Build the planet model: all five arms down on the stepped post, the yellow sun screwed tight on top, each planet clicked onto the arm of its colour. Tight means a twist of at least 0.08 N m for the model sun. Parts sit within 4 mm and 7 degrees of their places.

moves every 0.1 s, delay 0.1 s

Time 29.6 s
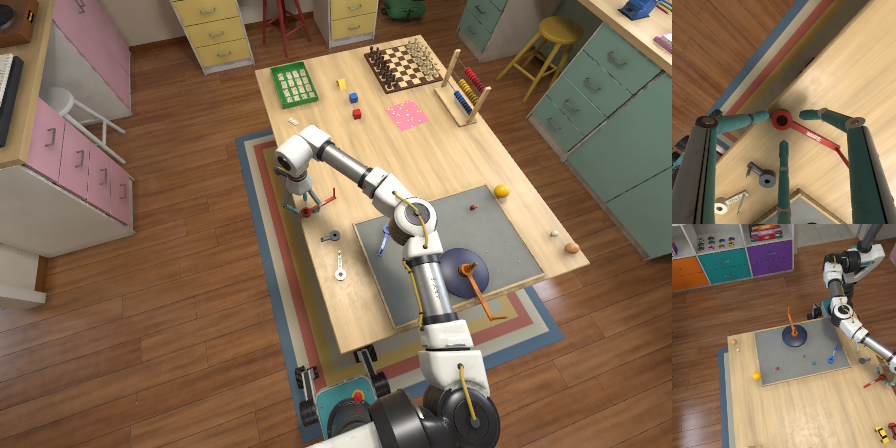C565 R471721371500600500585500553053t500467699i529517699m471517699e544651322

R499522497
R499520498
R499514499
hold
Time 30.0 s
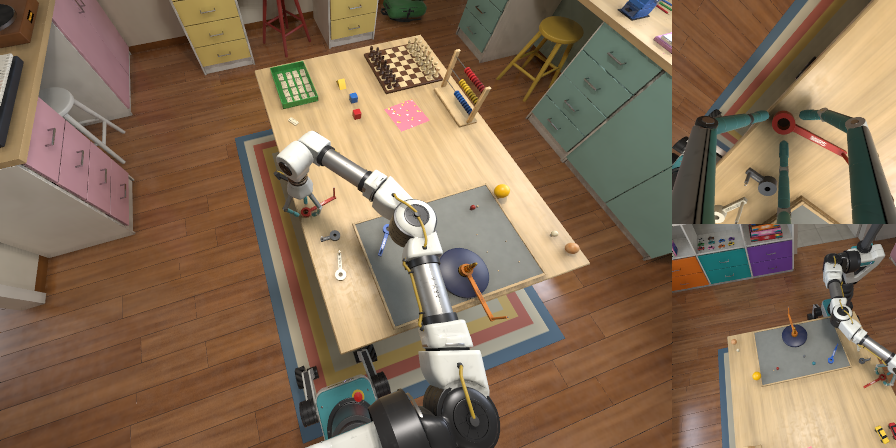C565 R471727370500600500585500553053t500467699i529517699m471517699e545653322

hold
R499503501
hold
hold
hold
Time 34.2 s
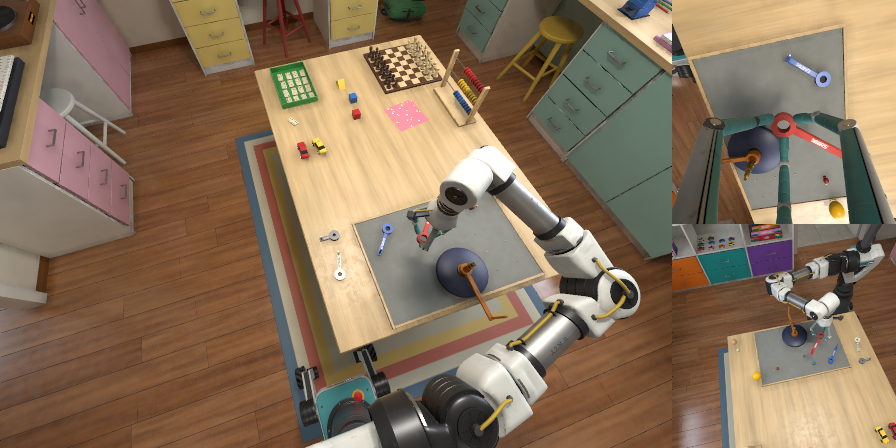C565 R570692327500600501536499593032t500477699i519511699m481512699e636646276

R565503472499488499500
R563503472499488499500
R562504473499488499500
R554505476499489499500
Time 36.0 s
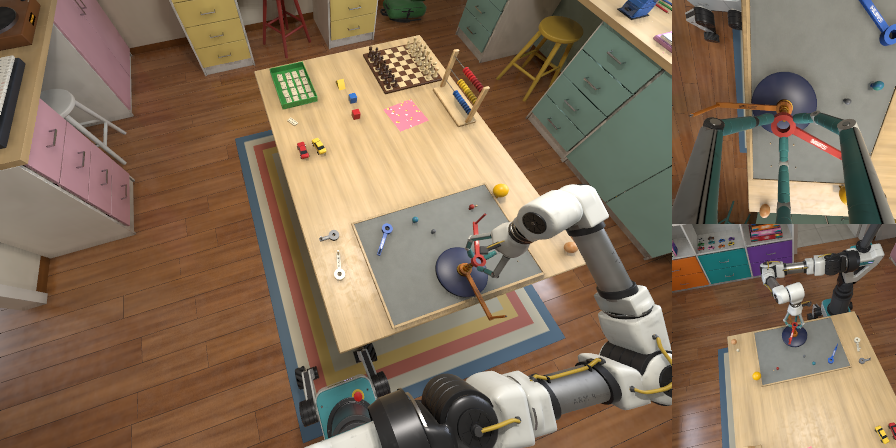C565 R604695312500600500514500599032t500476699i519511699m480511699e648654244

R498513501501500500500
R498527501502500499500
R498539501
R499543501
R499538501
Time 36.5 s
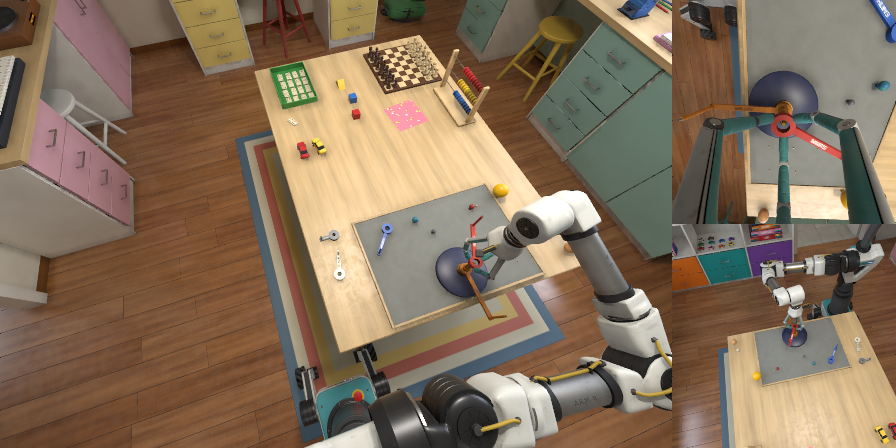C565 R604703313501600501514498599032t500476699i519511699m480511699e649655241

R499531500
R499523500e501504488
R499517500e501505489
R499511501
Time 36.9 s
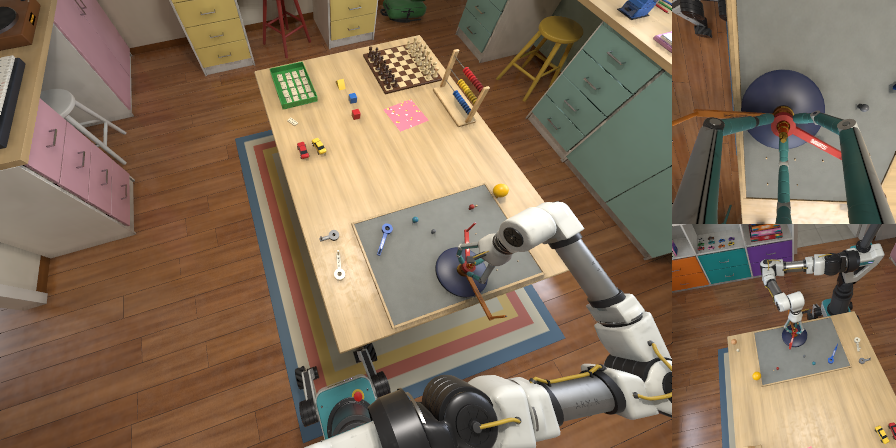C565 R604713313501600502514498599032t500477699i519511699m480511699e649655239

hold
R498503501
hold
hold
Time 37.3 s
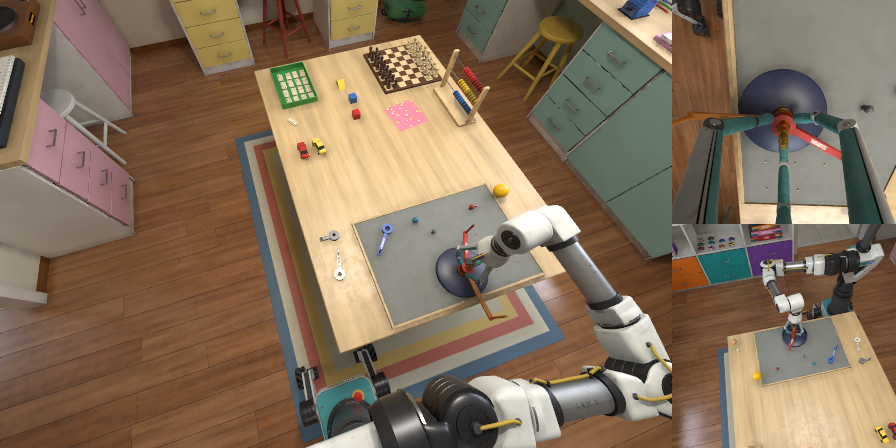C565 R604714313501600502514498599032t500476699i519511699m480511699e649655238

Ri486490495m517490494
R499501500
hold
hold
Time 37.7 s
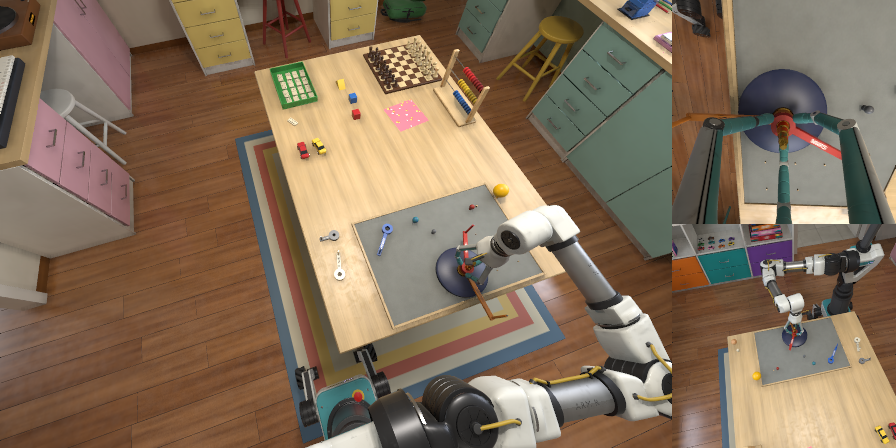C565 R604714313501600502514498599032t500476699i519510699m480511699e649655238

Rt500506499i493495498m508495498
Rt500499500i499500500m500499500
Ri501500500m499500500
Rt500499500i501501500m499501500
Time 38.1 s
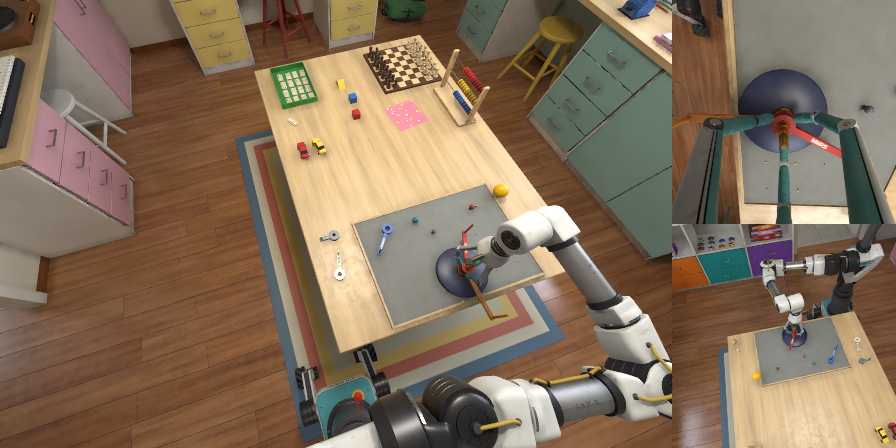C565 R604714312501600502514498599035t500475699i520511699m479512700e649655238

Rt500498500i502501500m499501500
Rt500497500i502501500m498501500
Rt500493500i507504500m493504500
hold
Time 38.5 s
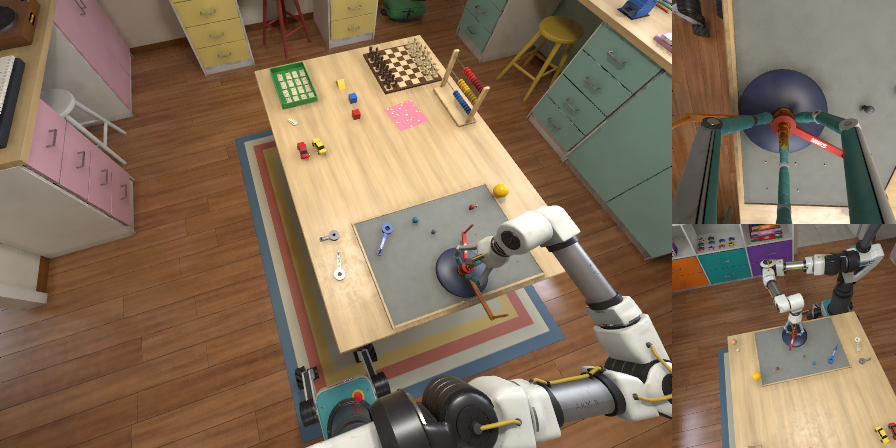C565 R604714312501600502514498599041t500472699i523513700m477513700e649655238

Ri505503500
Rt500499501
hold
hold
R495495503500502500500
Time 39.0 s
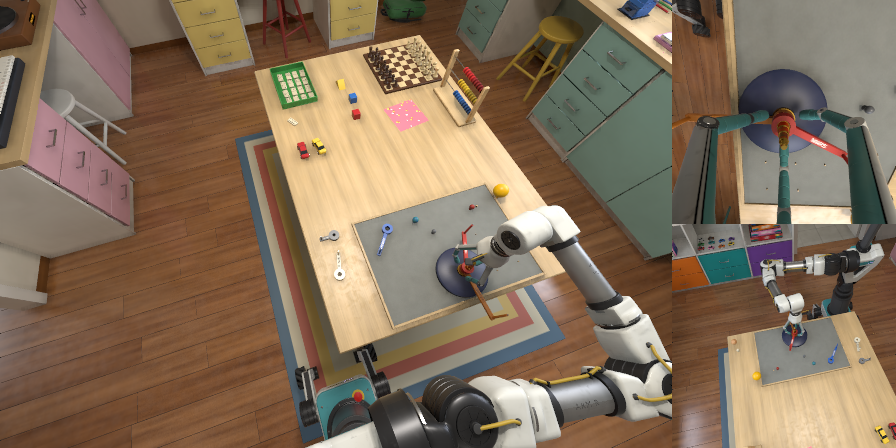C565 R604714312501600502514498599053t500467700i529516700m471517700e649655238

R489486507500506500500
R480481513500511500500
R471482520500517500500
R463487525500522500500
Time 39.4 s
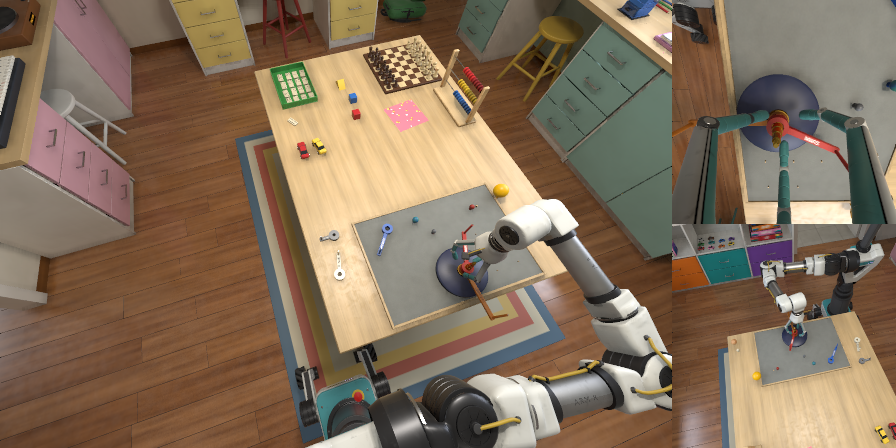C565 R597709317501600502527498596053t500467700i529516700m471517700e648654245

R459493527500525501500
R458497528500526501500
R458499528500526501500
R458500529500526500500
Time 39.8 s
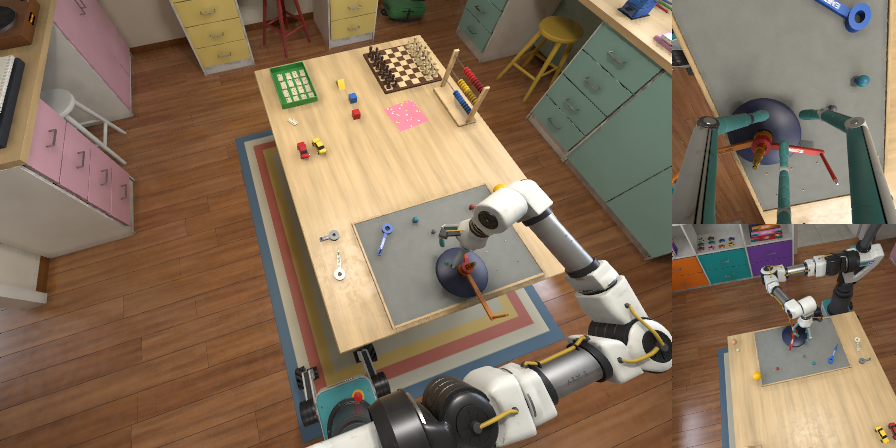C565 R586707325501600501551498586053t500467700i529516700m471517700e644651261

R457501528500525500500
R457502528500525500500
R457502528500526501500e479492537
R458503528500526501500
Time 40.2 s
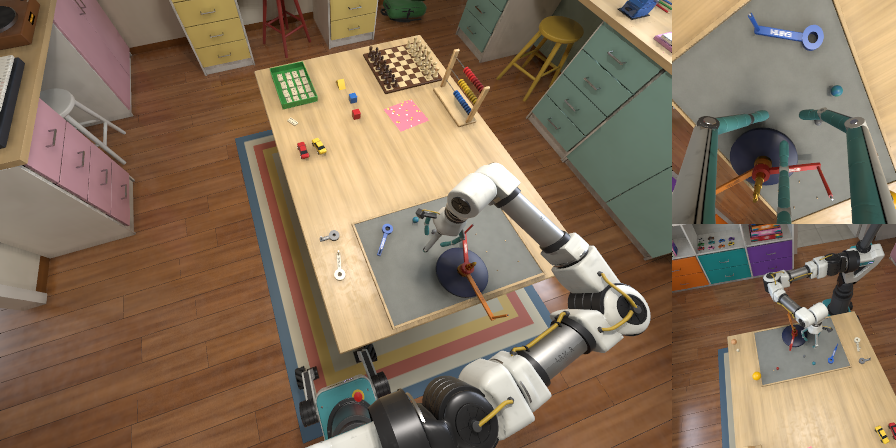C565 R571708335501600500576499565053t500467700i529516700m471517700e636649276

R458503528500526501500
R458505528500526500500
R457507528500525500500
R458511528501525500500
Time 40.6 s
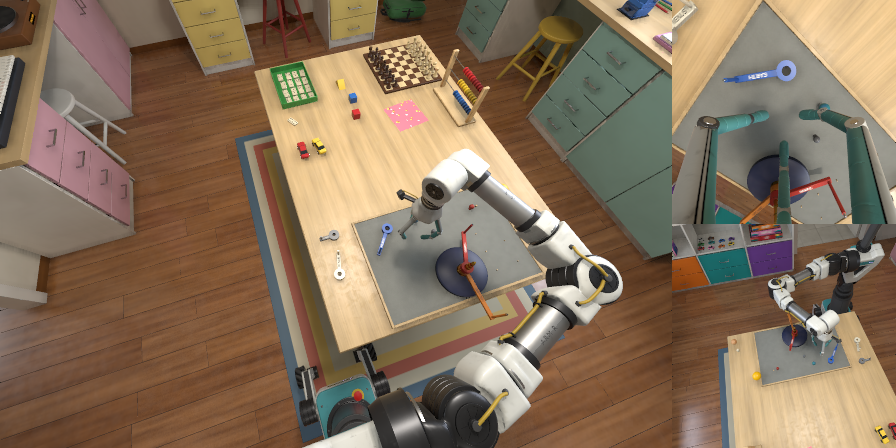C565 R557709344501600499591500540053t500467700i529516700m471517700e627647290

R459516527501525500500
R464521524501522500500
R473525518500516501500e483502516
R483522511500510501500e493503507
